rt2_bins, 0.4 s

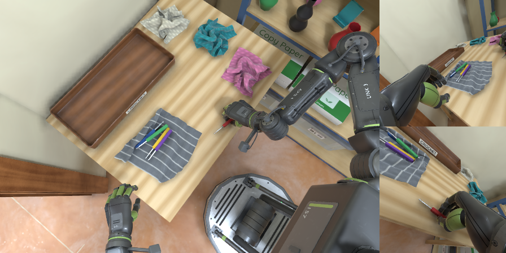R 401 -208 18, 6 -1 -100, 99 -15 6, 9, tips 16 38 123, 21 61 125, 4 61 125, -12 59 121, -28 59 109. L 500 196 110, 13 -43 -89, -76 53 -37, 24, tips 15 -27 124, 21 -66 126, 4 -67 125, -13 -67 122, -28 -69 109. Base. Camera 375 97 933, 14 -21 -97, -81 -59 1

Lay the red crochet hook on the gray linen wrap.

0 133 134 150 127 123 130 255 128 128 128 128 128 128 128 128 128 128 128 128 128 128 128 128 128 128 128 128 128 191 128 128 128 128 128 128 128 128 128 128 128 128 128 128 128 128 128 128
